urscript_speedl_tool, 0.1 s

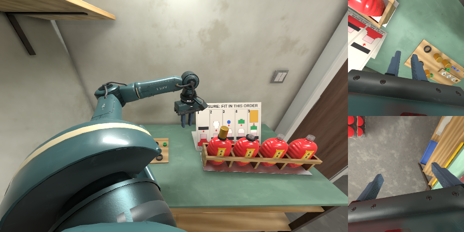R 455 244 -142, 0 100 0, -56 0 83, 110. L 61 333 452, 0 100 0, -92 0 -38, 25. Base. Head 56 32. Camera 588, 0 54 84, 100 0 0

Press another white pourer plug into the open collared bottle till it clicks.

speedl(in_tool([0.000, 0.000, 0.000, 0.00, 0.00, 0.00]), a=5) # right
rq_move(0) # right
speedl(in_tool([-0.111, 0.200, 0.070, 0.00, 0.00, 0.00]), a=5) # left
rq_move(198) # left
set_base([0.000, 0.000, 0.00])
set_head([0.00, 0.00])
